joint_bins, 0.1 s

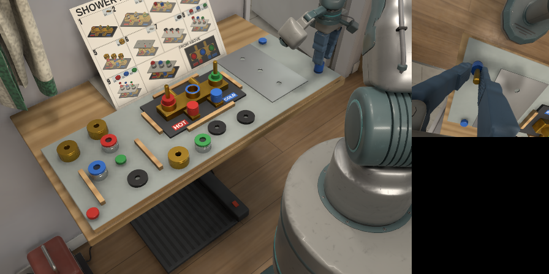R joints 40 42 103 1 34 -45, 453 -349 66, 0 1 -100, -8 100 1, 19. Torso joints 185. Camera -152 469 773, 57 -38 -73, -58 -81 -4

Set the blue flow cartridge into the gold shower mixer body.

128 128 128 128 128 128 3 128
